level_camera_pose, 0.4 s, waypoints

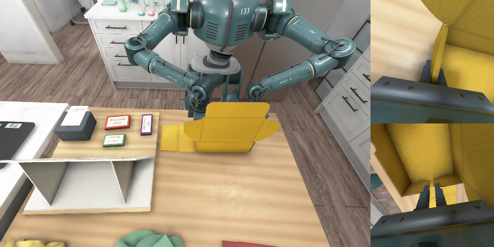R 62 581 459, -1 100 0, -2 0 -100, 15. L 285 639 454, 0 89 -45, -100 0 -1, 9. Base. Camera 660, 1 77 64, 100 -2 0
R515645365499600500498500400015 L571660363500589455400500499009 B500500500

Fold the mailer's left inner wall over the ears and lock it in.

R512638366499600500480500402012 L574660363501589454400500498008
